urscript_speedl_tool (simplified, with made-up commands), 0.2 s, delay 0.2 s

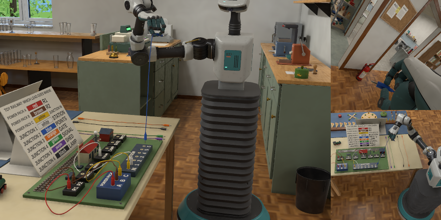R -25 147 1805, 27 92 -29, 60 -40 -70, 1, tips 19 35 106, 20 56 107, 6 45 63, -10 43 56, -22 42 51. Base. Camera 1416, 1 26 96, 100 -2 0

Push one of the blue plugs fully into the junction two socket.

speedl(in_tool([0.013, -0.006, -0.007, 0.00, 0.00, 0.00]), a=5)
rq_move(255)
set_thumb([0.000, 0.000, 0.000])
set_index([0.000, 0.000, 0.000])
set_middle([0.000, 0.000, 0.000])
set_ring([0.000, 0.000, 0.000])
set_little([0.000, 0.000, 0.000])
set_base([-0.002, 0.000, 0.00])
